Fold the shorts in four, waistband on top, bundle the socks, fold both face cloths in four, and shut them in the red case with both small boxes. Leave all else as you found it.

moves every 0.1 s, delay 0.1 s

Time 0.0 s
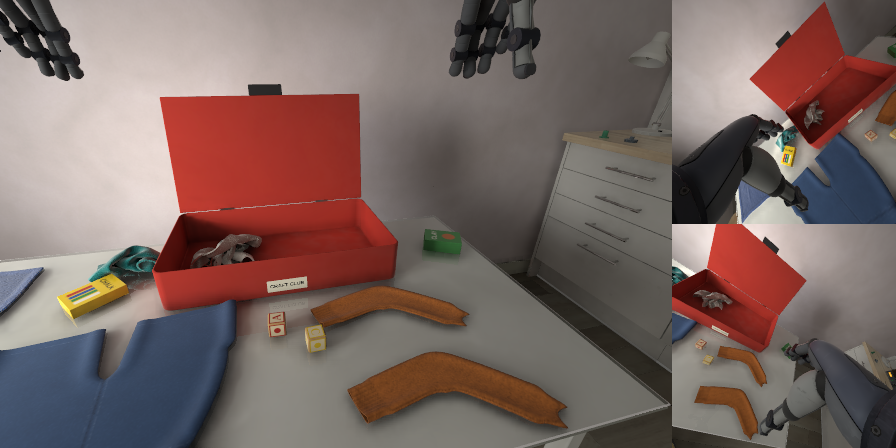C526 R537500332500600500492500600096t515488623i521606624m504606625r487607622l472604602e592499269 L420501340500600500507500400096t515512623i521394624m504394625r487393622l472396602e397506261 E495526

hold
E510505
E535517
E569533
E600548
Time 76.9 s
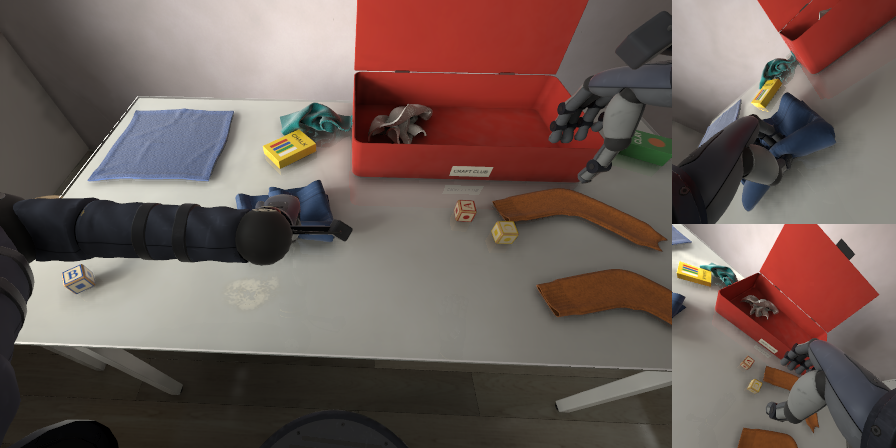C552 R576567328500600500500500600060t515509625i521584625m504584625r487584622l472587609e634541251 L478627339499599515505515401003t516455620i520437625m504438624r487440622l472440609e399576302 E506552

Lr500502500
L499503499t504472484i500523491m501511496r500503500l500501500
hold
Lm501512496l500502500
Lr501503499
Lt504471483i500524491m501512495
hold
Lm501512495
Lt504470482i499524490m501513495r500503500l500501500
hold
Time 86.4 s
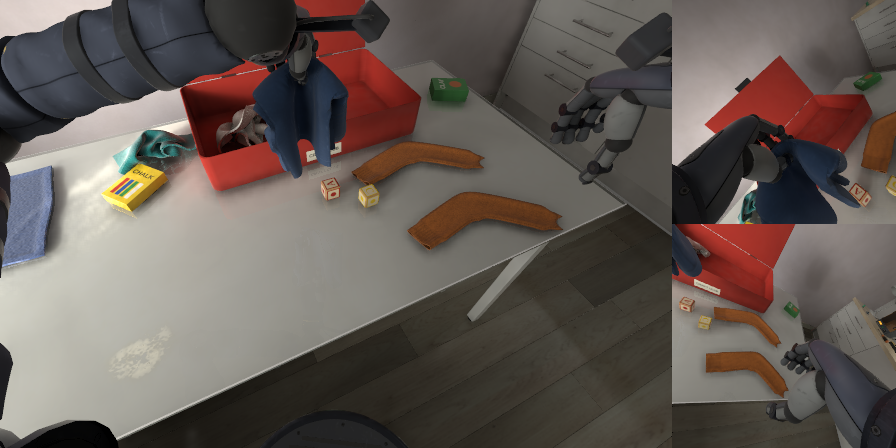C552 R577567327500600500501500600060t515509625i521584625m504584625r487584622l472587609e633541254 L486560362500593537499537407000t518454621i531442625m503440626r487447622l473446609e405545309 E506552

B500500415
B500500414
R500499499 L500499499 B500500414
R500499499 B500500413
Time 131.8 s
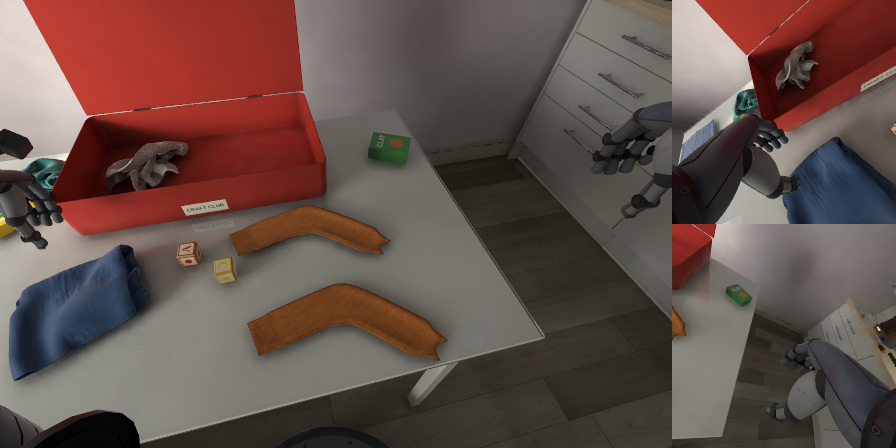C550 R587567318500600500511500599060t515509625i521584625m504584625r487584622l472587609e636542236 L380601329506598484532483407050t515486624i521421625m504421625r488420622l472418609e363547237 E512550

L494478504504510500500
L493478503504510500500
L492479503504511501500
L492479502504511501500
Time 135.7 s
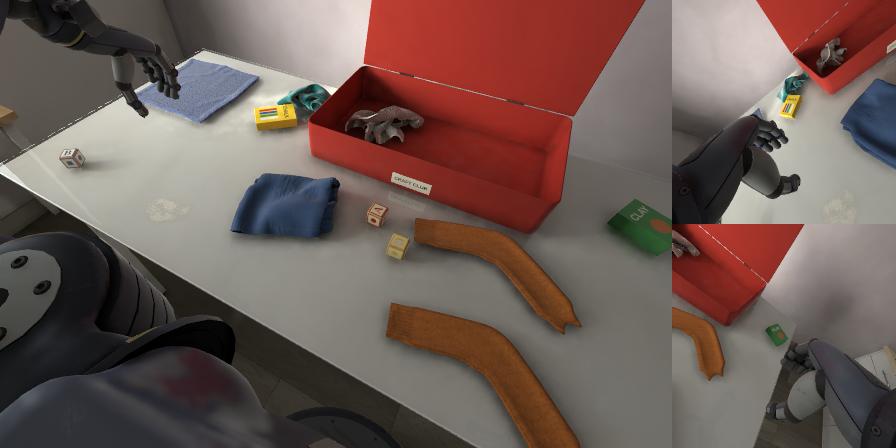C552 R616567278500600500549500587060t515509625i521584625m504584625r487584622l472587609e628541178 L421577376499600500453499412050t515486624i521421625m504421625r488420622l472418609e379550289 E535552

R500499500 B500500577
B500500572
B500500566
B500500558
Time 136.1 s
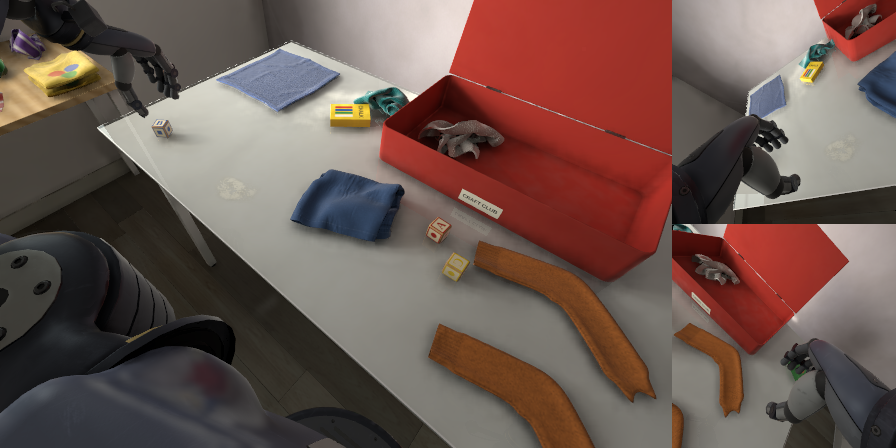C552 R616567278500600500549500587060t515509625i521584625m504584625r487584622l472587609e628541179 L421577376500600500453500412050t515486624i521421625m504421625r488420622l472418609e379550288 E535552

B500500549
L501499500 B500500537
R501500499 B500500525
L502500500 B500500513
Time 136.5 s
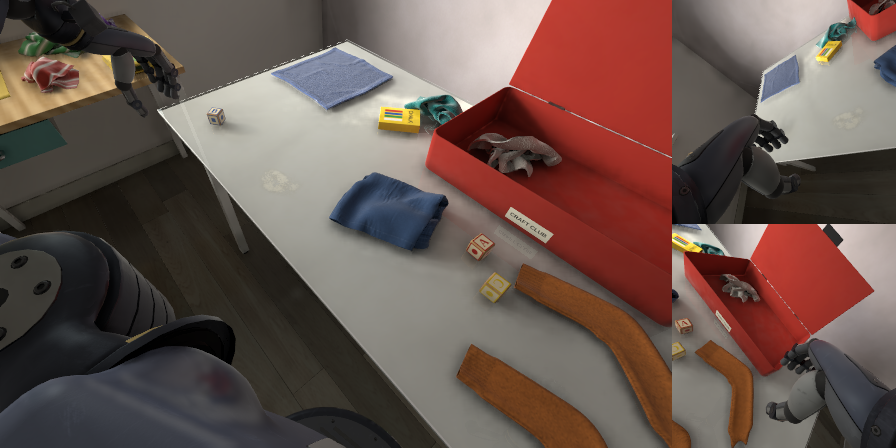C552 R616567278500600500549500587060t515509625i521584625m504584625r487584622l472587609e629541181 L421577376500600500453500412050t515486624i521421625m504421625r488420622l472418609e378550286 E535552

R501500498 L502500501 B503500498
B508500480
L502500501 B515499460
R503502500 L504500501 B521499446
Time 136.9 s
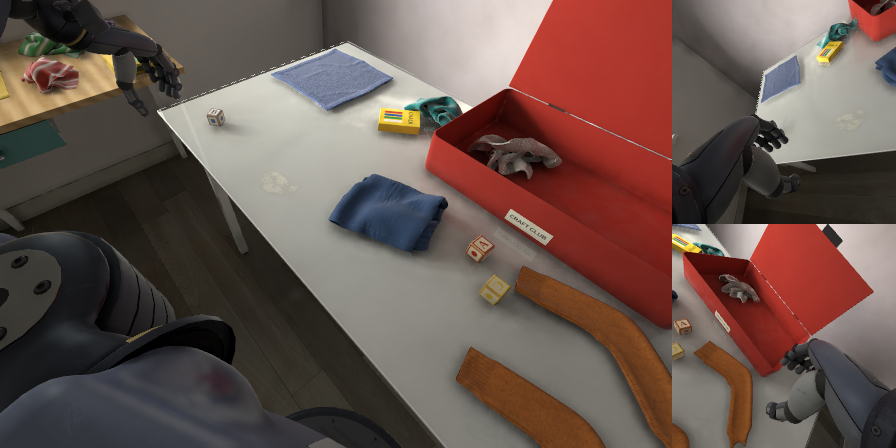C552 R616567278500600500549500587060t515509625i521584625m504584625r487584622l472587609e630541184 L421577376500600500453500412050t515486624i521421625m504421625r488420622l472418609e376550284 E535552

L504500501 B524499440
B523499443
B519499451
B513499467
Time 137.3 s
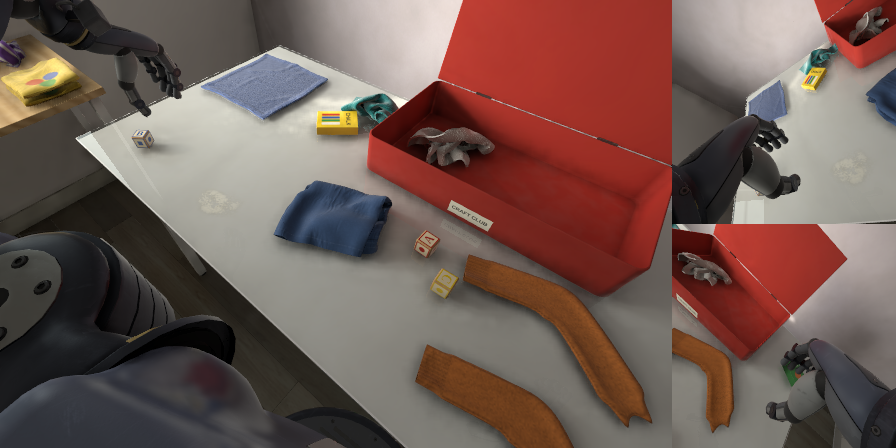C552 R616567277500600500549500587060t515509625i521584625m504584625r487584622l472587609e629541181 L422577376499600500453499412050t515486624i521421625m504421625r488420622l472418609e377550286 E535552

R498499499
R498499500 L497500498
hold
R499499500
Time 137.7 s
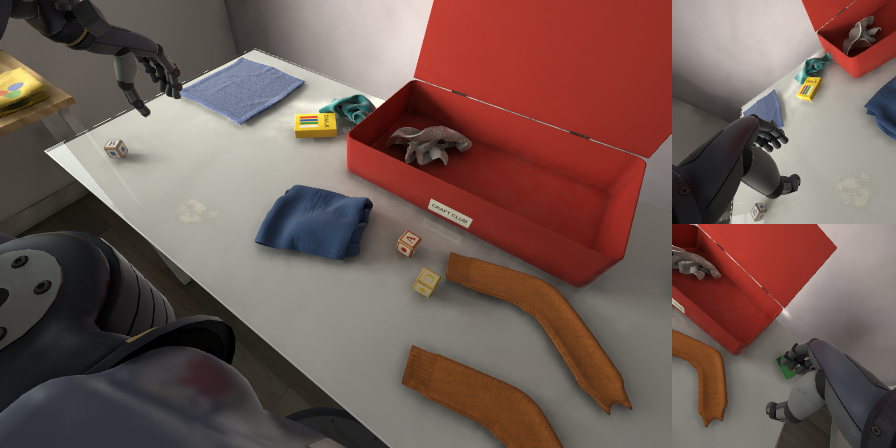C552 R616567277500600500549500587060t515509625i521584625m504584625r487584622l472587609e629541182 L421577376499600500453499412050t515486624i521421625m504421625r488420622l472418609e377550286 E535552

L501499501
hold
hold
hold
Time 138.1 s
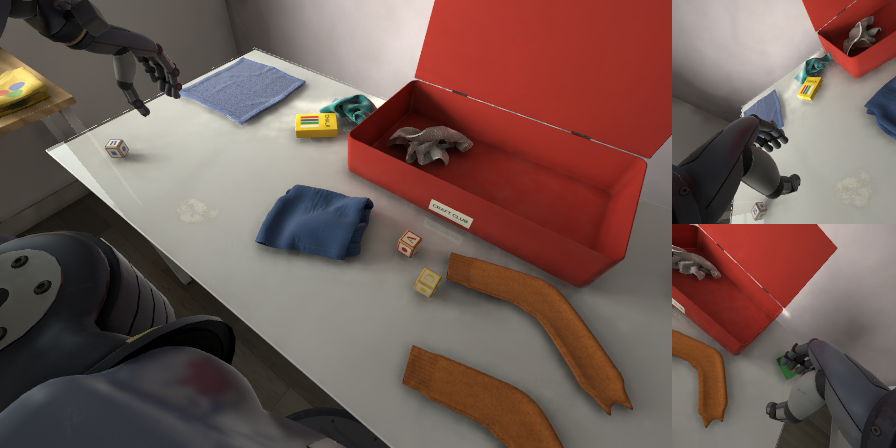C552 R616567277500600500549500587060t515509625i521584625m504584625r487584622l472587609e629541182 L421577376499600500453499412050t515486624i521421625m504421625r488420622l472418609e377550286 E535552

hold
hold
E497501
E479503
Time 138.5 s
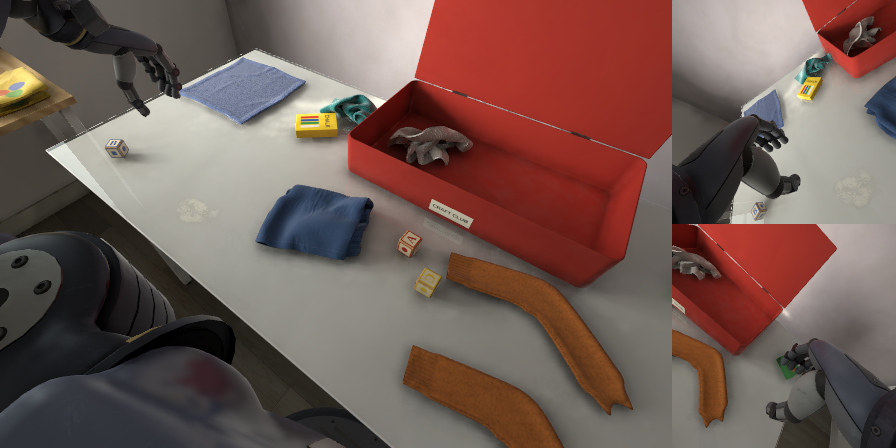C552 R616567278500600500549500587060t515509625i521584625m504584625r487584622l472587609e629541182 L421577376499600500453499412050t515486624i521421625m504421625r488420622l472418609e377550286 E535552

E452507
E429510
E424511
E443509
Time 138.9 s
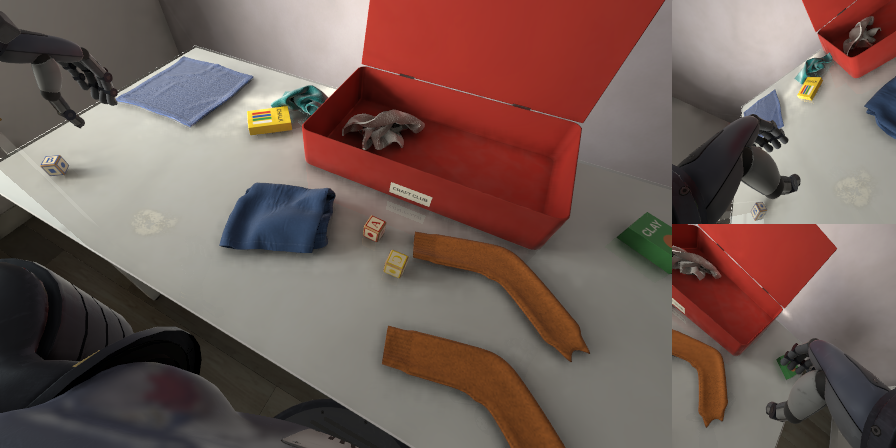C554 R604566300500600500531500595060t515509625i521584625m504584625r487584622l472587609e635540209 L393576358499600500471500404050t515486624i521421625m504421625r488420622l472418609e368549261 E524554

hold
hold
hold
hold
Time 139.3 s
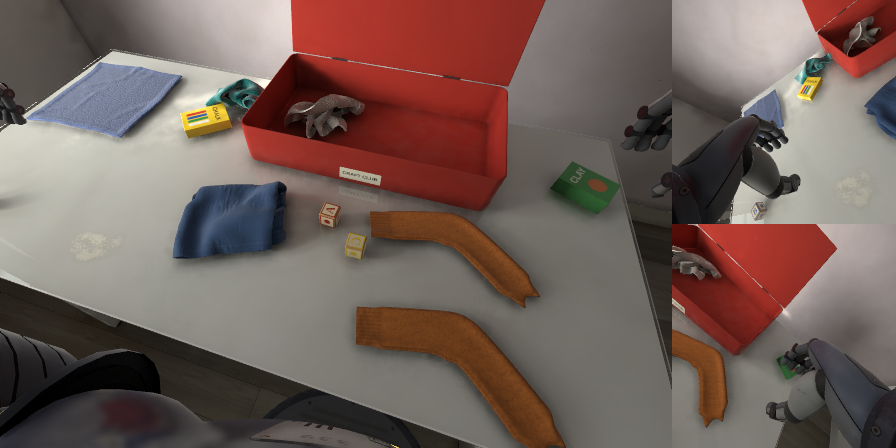C555 R591566315500600500516500599060t515509625i521584625m504584625r487584622l472587609e637540230 L375576341500600500486500401050t515486624i521421625m504421625r488420622l472418609e364549241 E515555

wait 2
R494500501t500501500i500499500m500499500l500499500 L502500500t500502500i500498500m500498500r500498500l500498500
R488500503500499500500t500504500i500498500 L503500500t500504500i500496500m500496500r500496500l500496500
R480500505500498501500t501500500i500499500 L505500500500501499500
R474500507500498501500t500500499 L507500500
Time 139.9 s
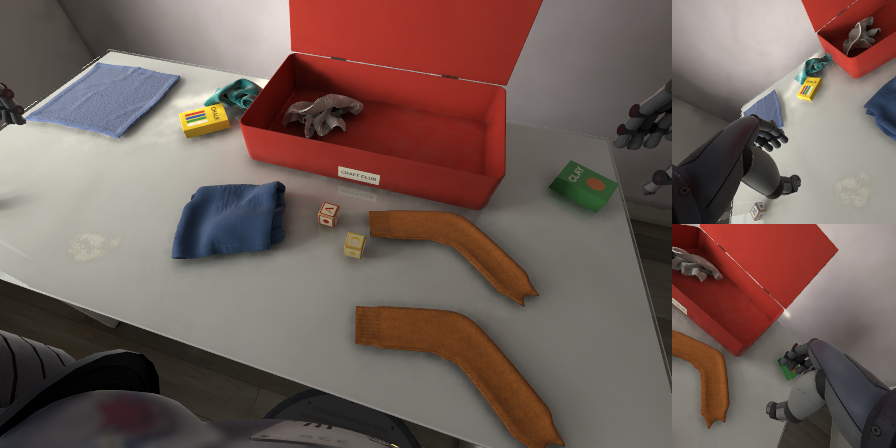C555 R590566316500600500516500599060t515509625i521584625m504584625r487584622l472586609e636539232 L375576341500600500486500401052t515487624i521420625m504420625r488419622l472417609e364549241 E515555

R467501508500498501500t500499500 L509500501500501499500
R462501509500497502500 L511501501499501499500
R456502511500496502500 L514501501499502498500
R451503513500496502500e483491540 L516502501500502498500
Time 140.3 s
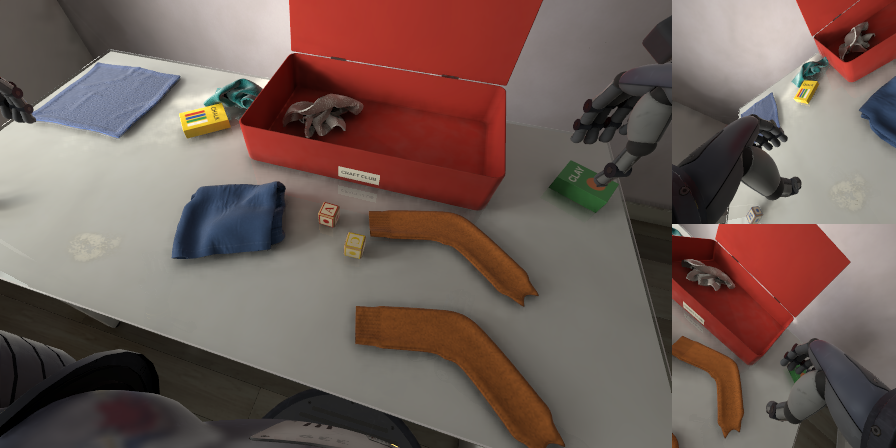C555 R575566319498600500512500599058t515510624i521583625m504584625r487584622l472586609e633537243 L379576341501600499484499401058t515490624i521417625m504417625r488416622l472414609e364548242 E515555

R450503513500496502500e480490540 L516502501500502498500
R451503512500496502500e478491538 L516502502499502498500
R453505512500496502500 L516502502499502498500
R454506512500496502500 L516503502500502498500
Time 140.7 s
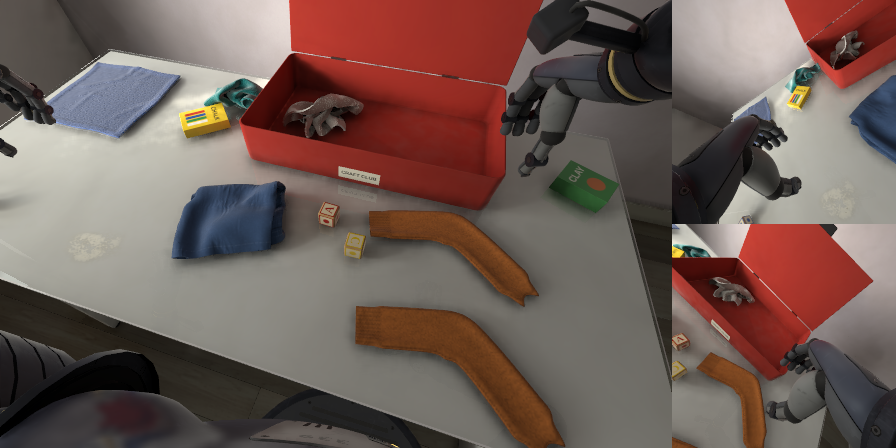C555 R554567324495600499506501600058t515510625i521583625m504584625r487584622l472586609e625533260 L386577341504600498481499402058t515490624i521417625m504417625r488416622l472414609e364548243 E515555

R456506511500496503500 L517504502500502497500
R457506511500496503500 L517504502500502497500
R458507511500496502500 L516504503499502498500
R459508511500495502500 L517504503499502498500
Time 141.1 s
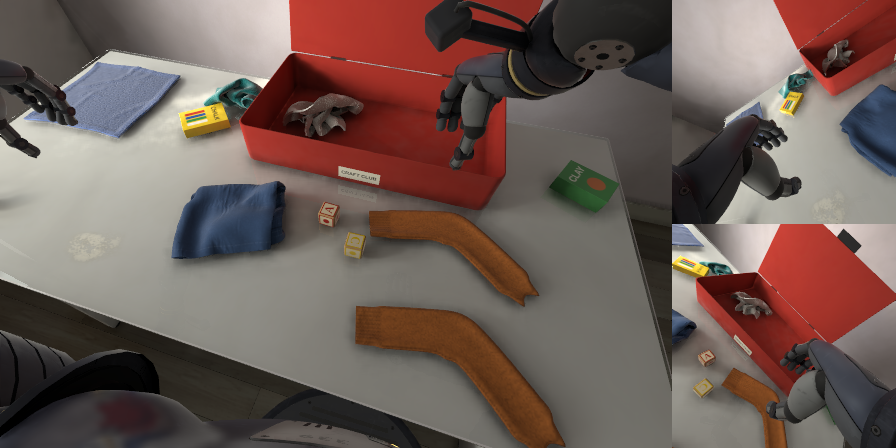C555 R538570329492600499500501600058t515510625i521583625m504584625r487584622l472586609e614533274 L392578342507600498479499402058t515490624i521417625m504417625r488416622l472414609e364548245 E515555

R460509511500495502500 L517505503500502498500
R462509511500496502500 L517506503500502498500
R463509510501496503500 L517506504500502498500
R465510510501496503500 L517506504500502498500
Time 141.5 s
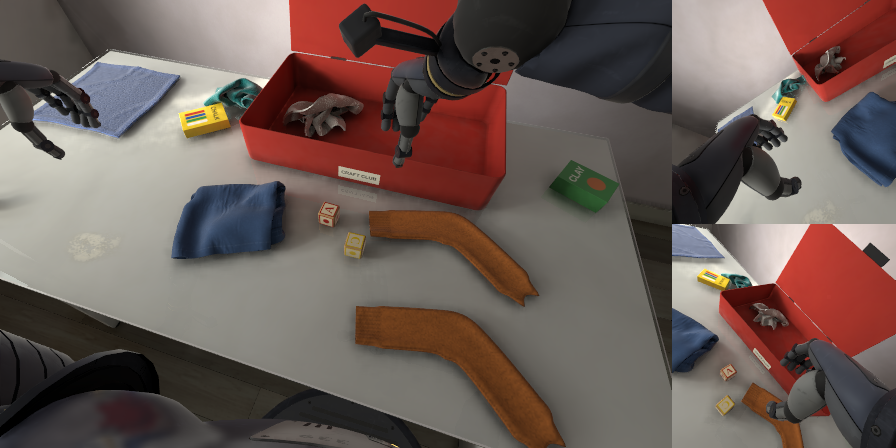C555 R518574334490599497493502600058t515510625i521583625m504584625r487584622l472586609e601534285 L400580344510599497476499403058t515490624i521417625m504417625r488416622l472414609e364548248 E515555

R466511510500496502500 L517506504499501498500
R467511511500496502500 L518507504499502498500
R468512510500496502500 L518508504500502498500
R469513510500496502500 L518508504500502498500
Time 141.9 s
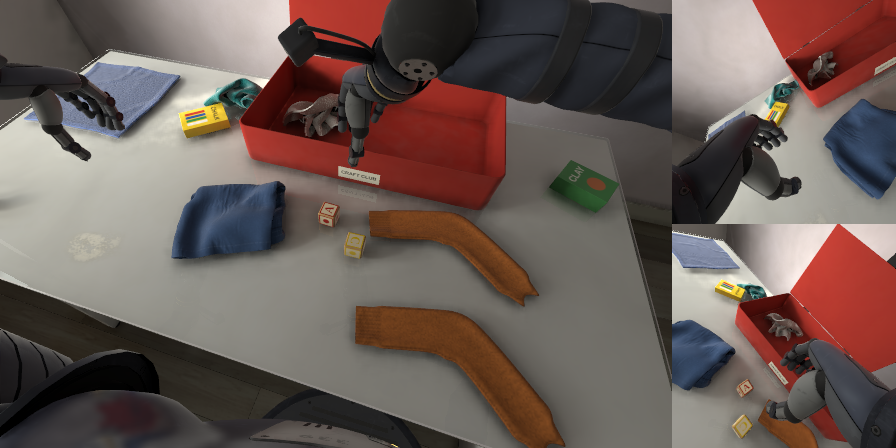C555 R505577338487599497488501599058t515510625i521583625m504584625r487584622l472586609e590537292 L407583345512599496474499404058t515490624i521417625m504417625r488416622l472414609e364548252 E515555

R470513510500496503500 L518508504500502498500
R472514510500496503500r500499500 L517509505499502498500
R473514510500496502500 L517509505500502498500
R474514510501496502500 L518510505500501498500
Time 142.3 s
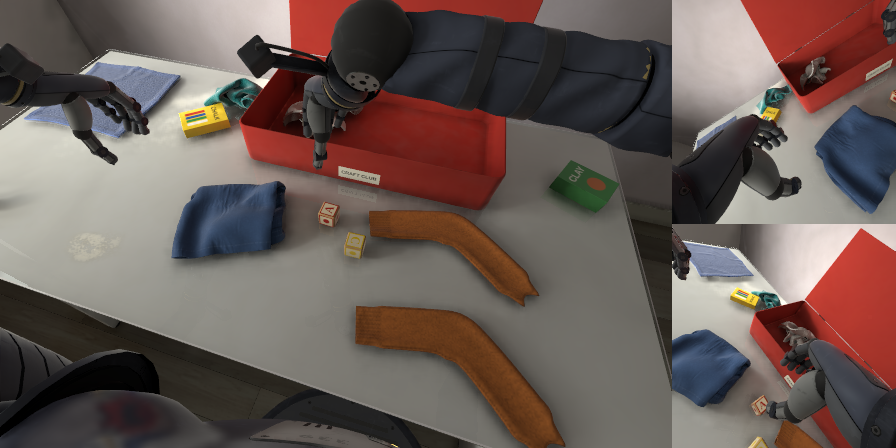C555 R490584343484599495481502598058t515510625i521583625m504584625r487584622l472586609e580541296 L415587347515599495470499405058t515490624i521417625m504417625r488416622l472414609e365548256 E515555

R475515509501496502500 L518510505500502498500
R476515509500496502500 L518511505499502498500
R477517510499496502500 L518511505499502498500
R478518511499497502500 L519514505499501498500
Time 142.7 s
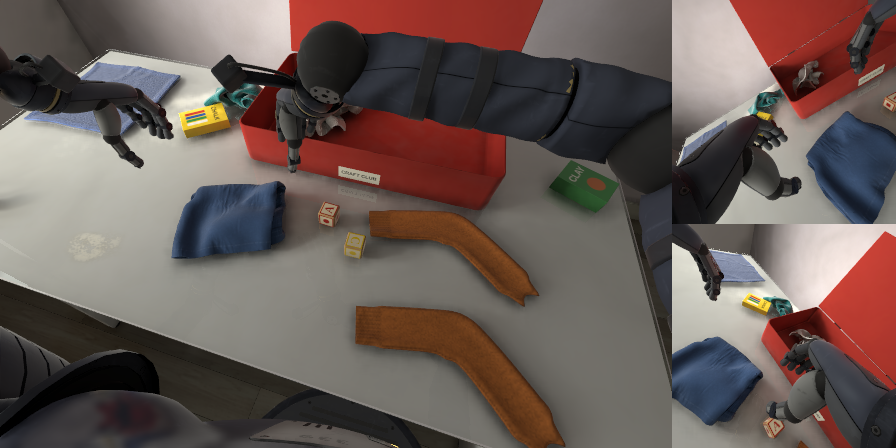C555 R479590347482598494475501597058t515510625i521583625m504584625r487584622l472586609e571545299 L423591349518598493468500405058t515490624i521417625m504417625r488416622l472414609e365548261 E515555

R479524510498498502500 L521521507498501499500
R479530510498500501500 L522529508497500500500
R482537509497500500500 L521536509496500500500
R486539507497500500500 L517540507496500500500
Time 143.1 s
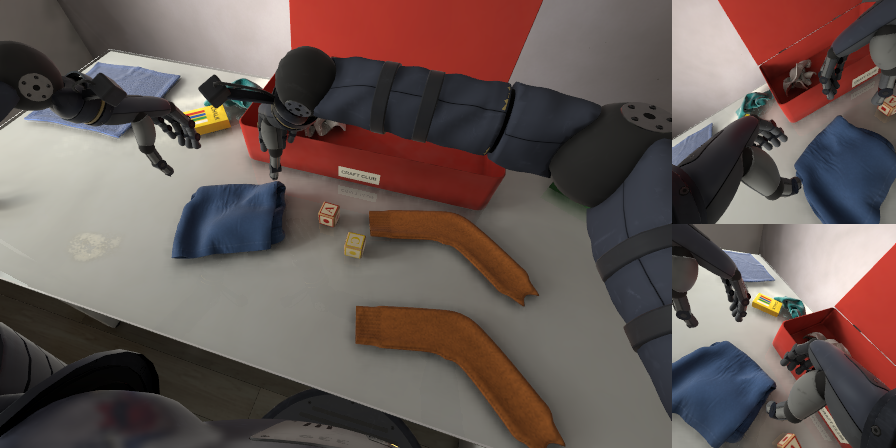C555 R469600351480598491472503596058t515510625i521583625m504584625r487584622l472586609e561552300 L432600352519598490466497406058t515490624i521417625m504417625r488416622l472414609e367549269 E515555

R491536504 L511537504
R496531502499500500500e492523497 L505532501
R499525500e496525496 L502526500
R500522500e498521496 L501521500
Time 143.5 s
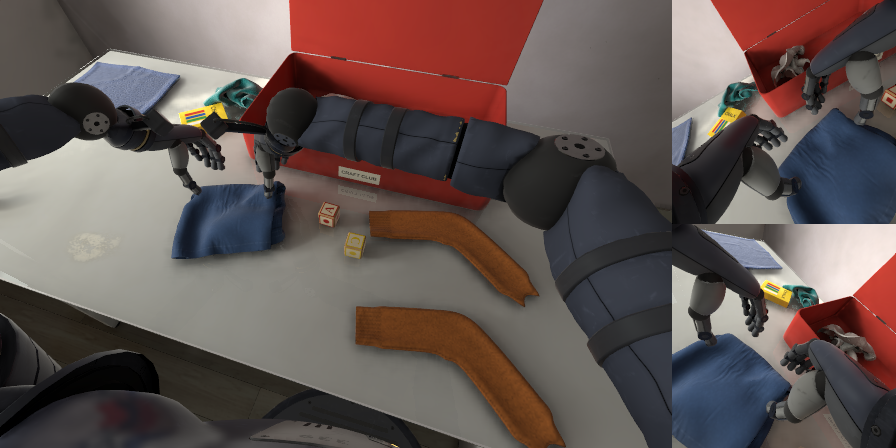C555 R465616353480597487471507596058t515510625i521583625m504584625r487584622l472586609e554561300 L437616354519597486466493406058t515490624i521417625m504417625r488416622l472414609e370552276 E515555

R500517500 L501516500
R500512500 L500512500
R500505499 L500506499
R500501499
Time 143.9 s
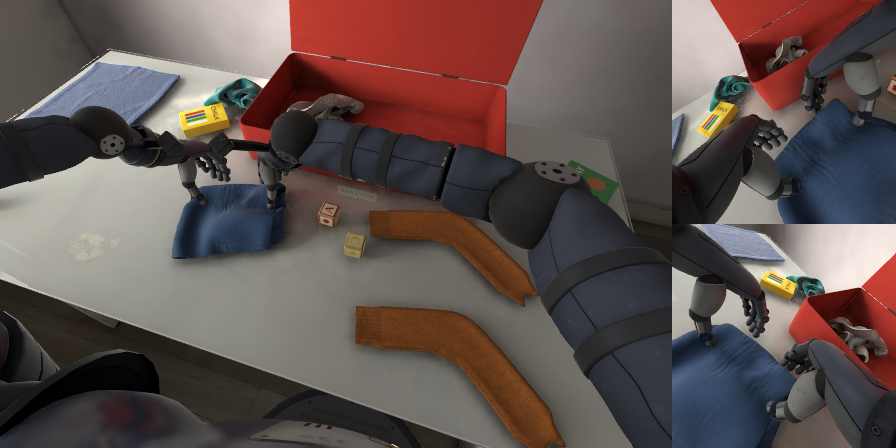C555 R465623353480597487471507596058t515510625i521583625m504584625r487584622l472586609e553567298 L437623354519597487466494406058t515490624i521417625m504417625r488416622l472414609e370553278 E515555

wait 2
R500500500
R500501500 L500501500
R500502499 L500503500
R499503499 L501504499
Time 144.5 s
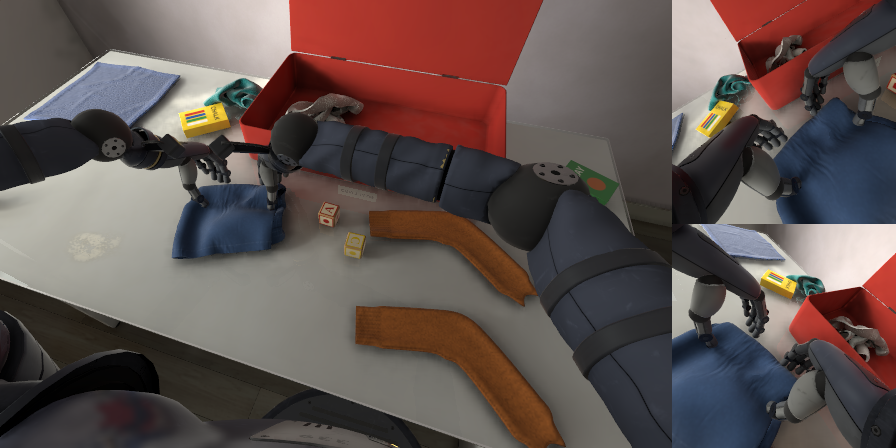C555 R465624353480597487471507596058t515510625i521583625m504584625r487584622l472586609e553567299 L437624354519597487466494406058t515490624i521417625m504417625r488416622l472414609e370553278 E515555

R499503499 L501503499
R499503500 L501503499
R500502500 L501504499
R500502499 L501504499
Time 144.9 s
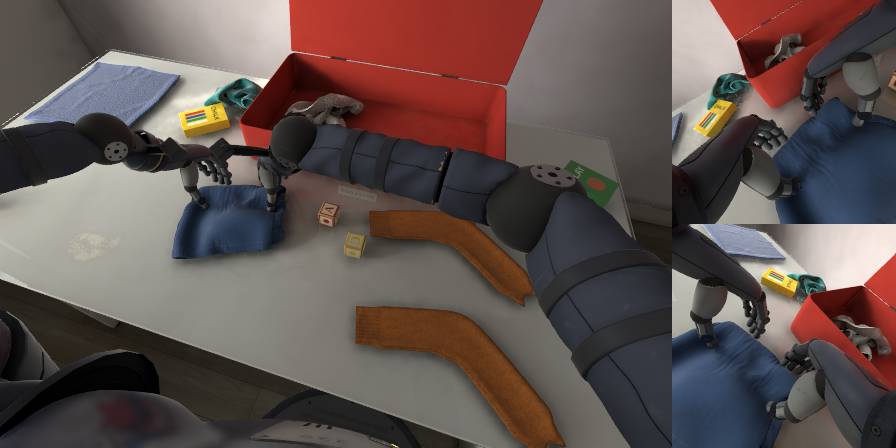C555 R465625353480597487471507596058t515510625i521583625m504584625r487584622l472586609e553568298 L437625354519597487466494406058t515490624i521417625m504417625r488416622l472414609e370553278 E515555

R500503499 L501504499
R499503499 L501503500
R499503500 L501504500
R500503500 L501505499
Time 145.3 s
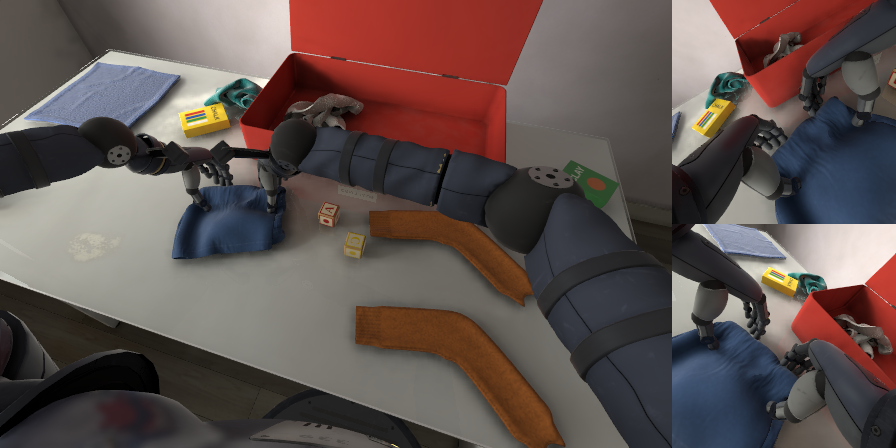C555 R464626353480597487471507596058t515510625i521583625m504584625r487584622l472586609e553569298 L438627354519597487466494406058t515490624i521417625m504417625r488416622l472414609e371554279 E515555

R500503500t500503500i500497500m500497500r500498500l500498500 L501505499499500500500t500498500r500503500l500504500
R500503500t500508499i500495500r500494500l500494500 Lt501491500i500504500m500502500r500506500l500507500
Rt501517498i500491499m500495499 Lt501484499i500507500m500503500
R500503500t501523496i500488499m500493499r500495500l500495500 Lt501481497i500510499m500505499
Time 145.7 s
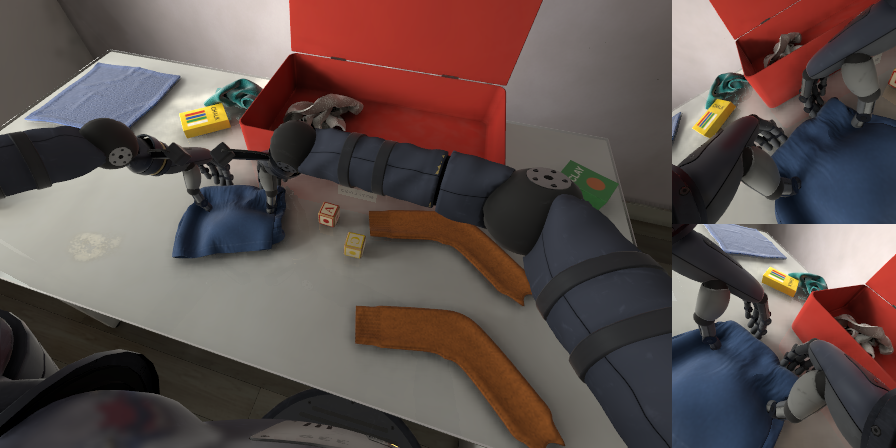C555 R464627353480597487471507596054t515512624i521581625m504582625r487581622l473583609e552569299 L438627354519597488467495406055t515488624i521418625m504418625r488419621l472418609e371554279 E515555

R500503500t501515498m500493499r500495500l500495500 L500504498t500487498m500506500r499505500l500503500
Rt500506500m500494500r500492500l500493500 Lt500495499m500505500r499507500l500505500
R500503500t500499501m500496500r500492500l500493500 Lt500501501m500504501r500507501l500506500
Rt499498501r500494500l500495500 Lt500502501i500502500r500506501l500505500
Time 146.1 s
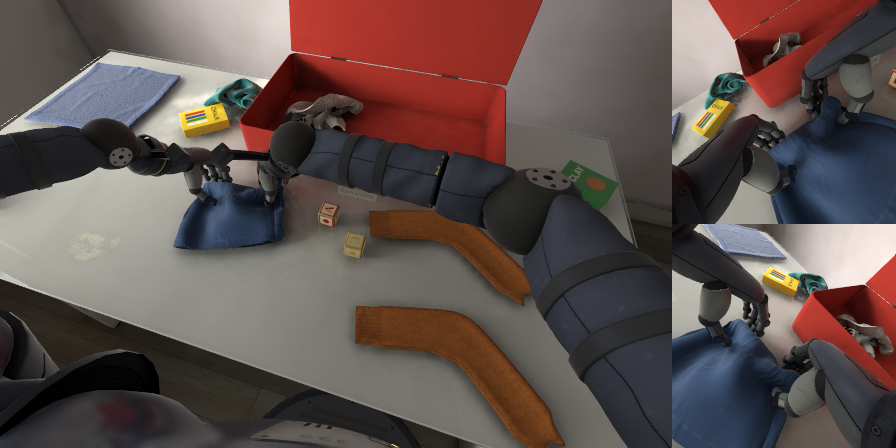C555 R464627353480597488471506596029t516529623i521572625m504574624r488574621l473575609e552569298 L438627354519597487466495406033t516473623i521426625m504424624r487424621l472423609e371554279 E515555

R500503500t499498500i500498500m500498500r500496500l500496500 Lt499503501
Rt499498500r500497500 Lr500503500l500502500
R500504499t499498501 L500505499m500501500l500502500
Rt499497501i500501501m500501501r500502500l500502500 Lt499503500i500499500m500499500r500499500l500499500
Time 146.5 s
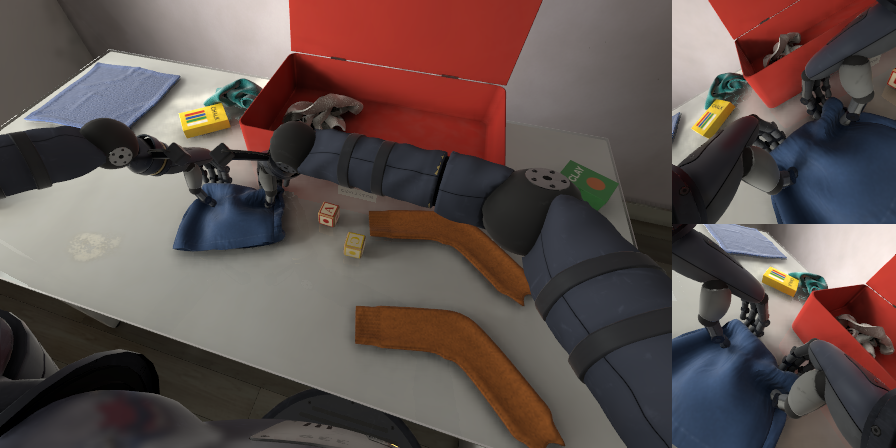C555 R464627353480597487471507596031t516526623i521571625m504572625r488568621l473569609e552569298 L438627354519597487466494406034t516476624i521427625m504426625r488430622l472428609e371554279 E515555

R500503500t499493501i500504501m500504501r500507500l500507500 Lt499506501i500497501m500497501r500495500l500494500
Rt499491500i500506500m500506500r500511500l500511500 Lt499508501i500495501m500495501r500493500l500491500
Rt499492500i500506499m500506500 Lr500492500
Rt499493500i500504500m500506501r500508500 Lt499506500m500495501r500492500
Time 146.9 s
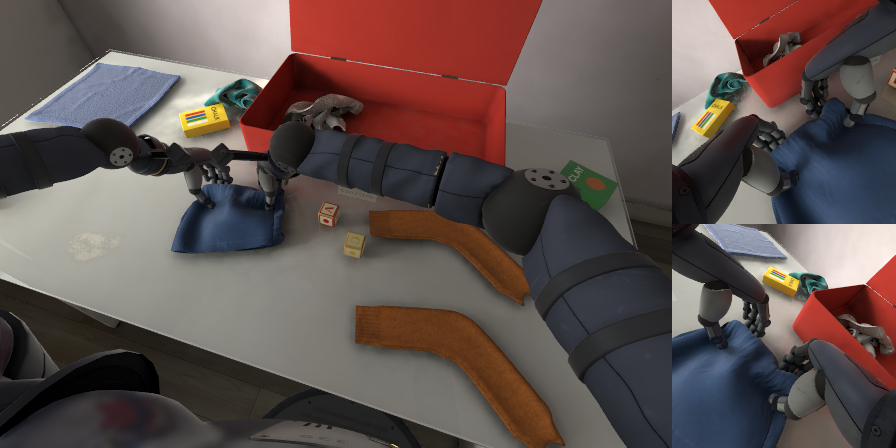C555 R464627353480597487471507596042t516519624i521576625m504575625r488574621l473578610e552569299 L438627354519597487467494406042t515481625i521423626m504426625r488426621l472422609e371554280 E515555

Ri500501500 L500504499m500495501r500493501
Rm500504501r499505501 Lt500504500m500494501r499495501
Rt500502500i500497500m500500501r499499501l500498500 Lt500499500i500501500m500498501r499502501l500504500
R501504501t500510499i500496500m500499500r500494501l500495500 Lt500492499i500504499m500502500r500507500l500507500
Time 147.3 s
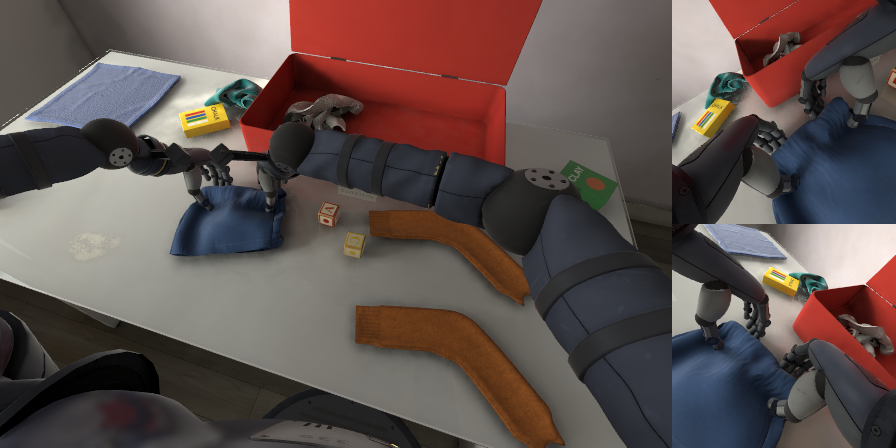C555 R464627353480597488471506596048t515514624i521578625m504578625r488579621l473580609e552569299 L438627354519597487467494406048t515485624i521422626m504423625r488421621l472420609e371554280 E515555

Rt501518497i500493499m500496499 Lt501485498i500507499m500504500
R501504500t502524495i500490498m500494499r500494500l500496500 Lt501479496i500510498m500506499
Rt501519496i500490498m500493499r500495500l500496500 Lt501481496i500510498m500506499r500503500l501502500
Ri500491499m500494499r500495500l500495500 Lt501486497i500509499m500506500r500504501l501503500
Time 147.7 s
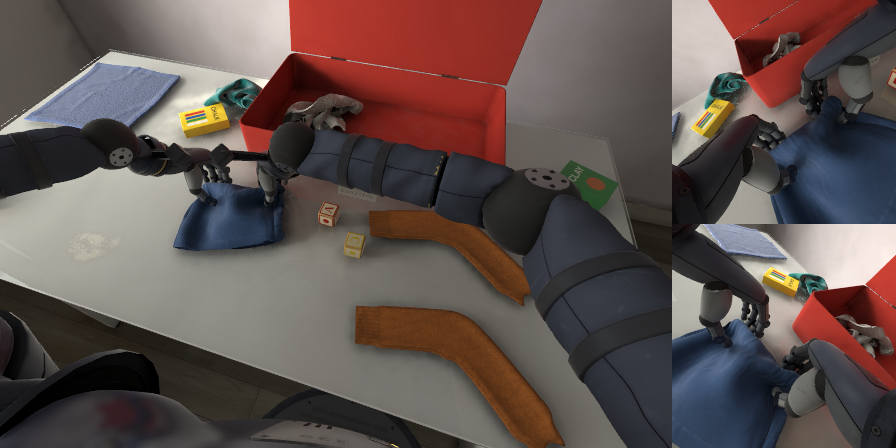C555 R464627353480597488471506596023t516533621i521570624m504573624r488573621l473575609e552569298 L438627354519597487466494406026t516470622i521430624m504427624r488428621l472427609e371554279 E515555

Rm500495500r500494500l500495500 Li499507499m500506499r500506501l500504500
Rm500495500r500495500l500495500 Lt500495499m500505500r500506500l500505500
Rt500506499i499494499m500495500r499495500 L499505499t500495499i500505499m500504500r499505500l500505500
R501504500t500508498i499493499m500495499l500497500 Lm500503500r499504500
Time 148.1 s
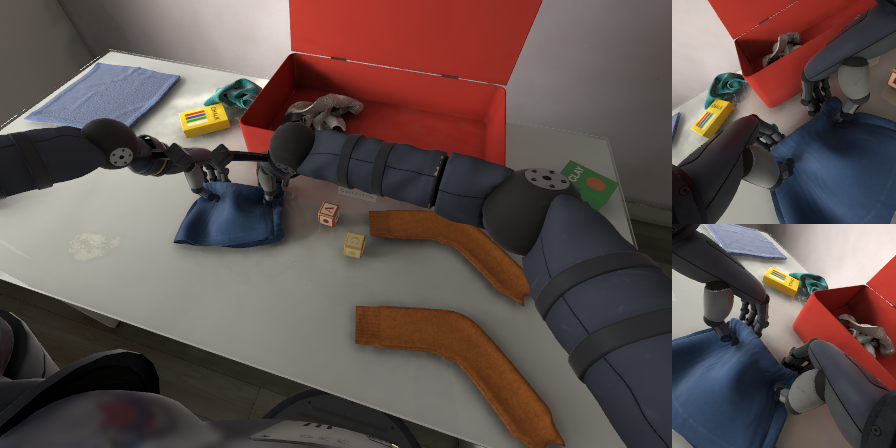C555 R464627353480597488471506596016t517537621i521566624m504568625r488567621l473569609e552569298 L438627354519597487466494406014t517463621i521435624m504433624r488433621l472432609e371554279 E515555

Rt500510498i499492499m500495499r500497500l500497500 Lt500493498i500506499m500504499r500503500l500503500
R501504500499501500500t500512496i500491498m500494499r500497500 Lt500489497i499508498m500505499r500503500
Rt500512496i500491498m500494499r500497500l500497500 Lt500489496i499509498l500502500
Rt500512496i500491498m500494499r500497500l500497500 Lt500489496i500509498m500505499r500503500l500502500
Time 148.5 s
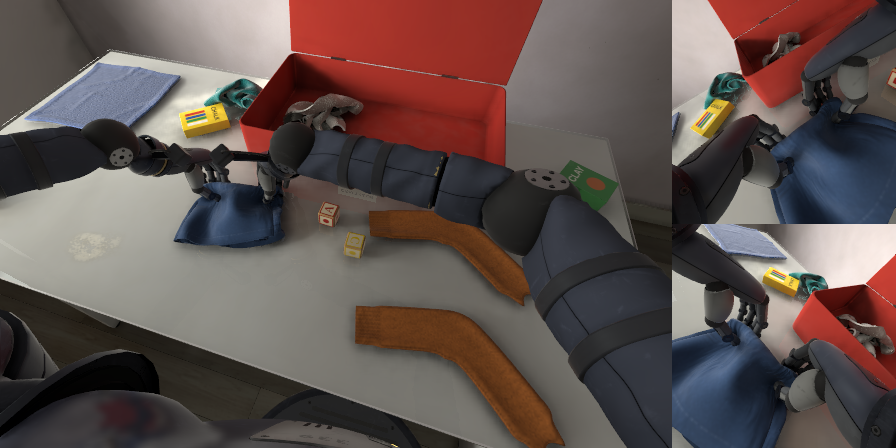C555 R464627353480597487472506596010t517539621i521564624m504565625r487564621l473565609e552569298 L438627354519597487466494406009t517460621i521437624m504436624r488437621l472436609e371554280 E515555

Ri500491498r500497501 Li500509498l500502500
Rt500512495i499490497m500494498l500498500 Lt500489496i500509497l500502500
Rt500513495r500497500l500498500 Li499510497m501504499r500502501
Ri499490497m501494498 Lm501505499l500501500
L499505499t500488496r500502500l500501500
Lr500502500l500501500
Rm500494498 L499505499i500510497l500501500
Ri500490497 Lt500487495i500511497m500505499l500501500
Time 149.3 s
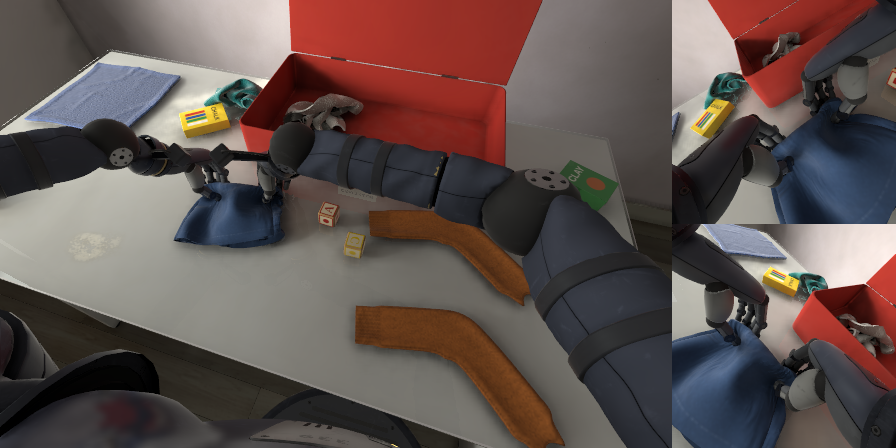C555 R464627353480597487472506596008t517540622i520563625m504563625r487560622l473561609e552569299 L438627354519597487466494406006t518459621i521438625m504438624r488441621l472439609e371554280 E515555

hold
Ri500489497l499499500 Lr500502500l500501500
Rt500514495 Li499511497l500501500
Rr500498500 L499504499m500505498
Li499512496l500501500
Rm500493498l500499500 Lt500486494m500506498r500502500
hold
Rt500515494r500498500
Ri499488497
Ll500501500
hold
Ri500488496m501493498r500498500l500499500
Rt500516494
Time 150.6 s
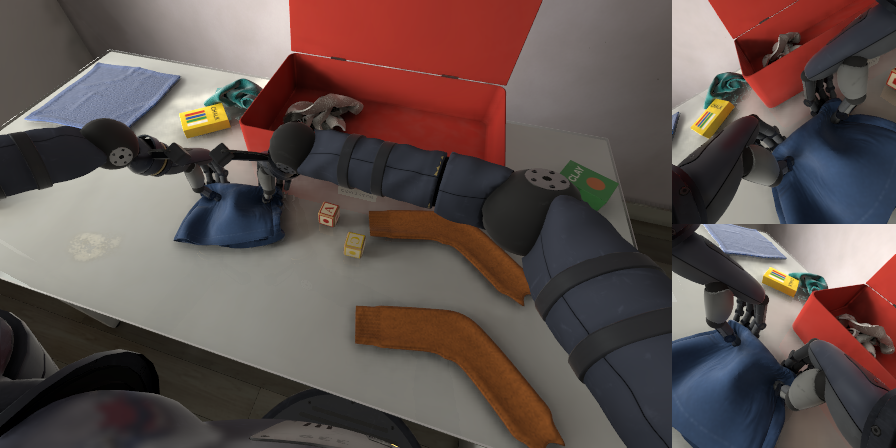C555 R464627353480597487472506596007t517539622i521562625m504562625r487558622l472559609e552569299 L438627354519597487466494406005t518459622i521439625m504440624r487443622l472442609e371554280 E515555

hold
hold
R501504500i499488496m500493497
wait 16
R501501499 L499501498
R501496496501500499500 L498497495500500500500
R500490494502500500500l500499500 L498490493501500500500
R499484491502500500500i500487496r501498499 L497484491502500500500
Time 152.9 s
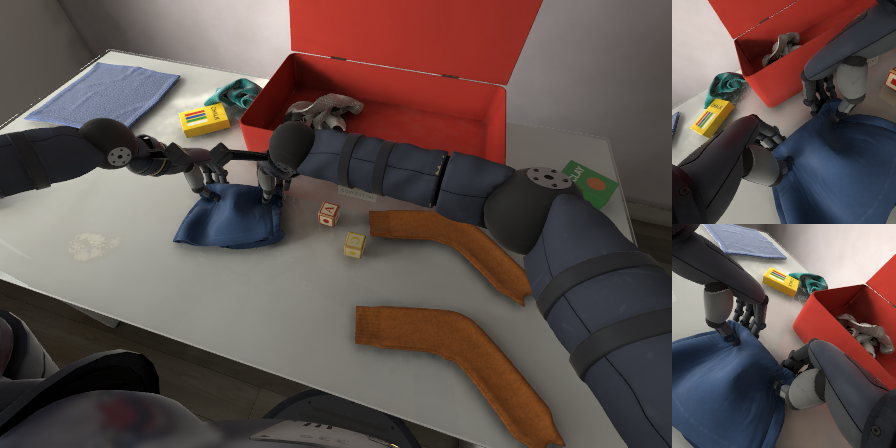C555 R464626352480597488472506596007t517540623i520562625m504561625r487557622l472558609e553568298 L438626353519597487466494406005t517459622i521439625m504440624r487443622l472442609e370553278 E515555

R500478489503500500500t500517493 L497477488503500500500
R500474488504500499500t500510496i500491497m501495498 L498473487503500500500
R500469488504501499500t499508497r500499500 L498469487504500500500
R501465488504500499500t499510496 L499465488504500500500
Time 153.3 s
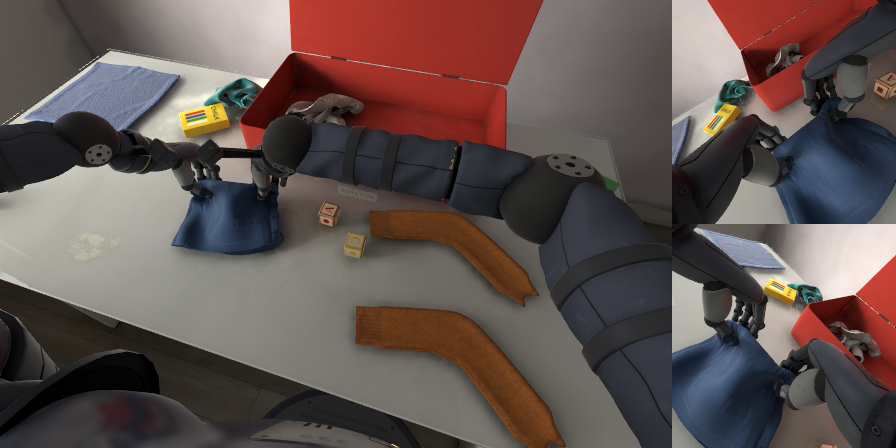C555 R463617347480598492472502596007t517540623i521562625m504561625r488556622l472557609e556564299 L437618348519598490466498406004t517459622i521439625m504441624r487444622l472442609e368550271 E515555

R503462491504500500500t500513495i499490497 L501462490504500500500
R505461494504500500500t500516494i499489497m500494498 L503460494504500500500
R506458497504500500500t500518493i499487496 L504456497504500500500
R506454498504500499500 L504453498504500500500
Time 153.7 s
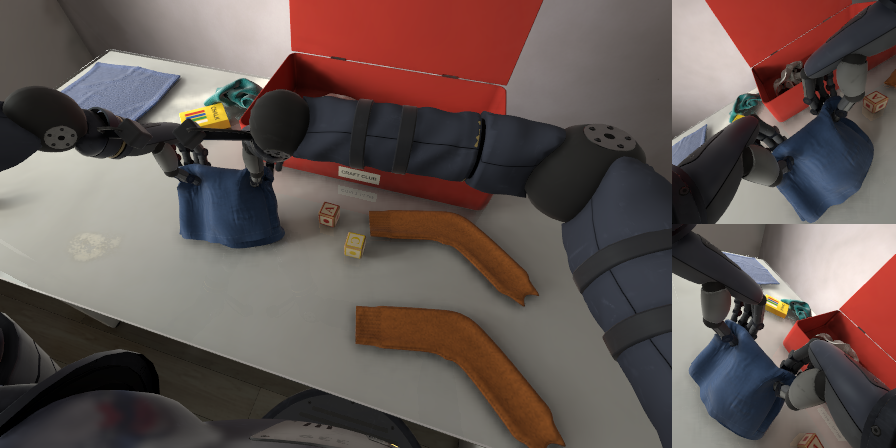C555 R464602344480598498472496596007t517539623i521562625m504561625r488556622l472557609e559555300 L438602344519598497466504406004t517459621i521439625m504441624r487444622l472442609e366548264 E515555

R506452498504500499500m500493497r500498500l500499500 L504451498504500500500
R506452498504500500500e508460497 L505451498504500500500
R507455498504500500500e506454495 L506454498504500500500
R508459498504500499500t500518493e507459493 L507458498504500499500
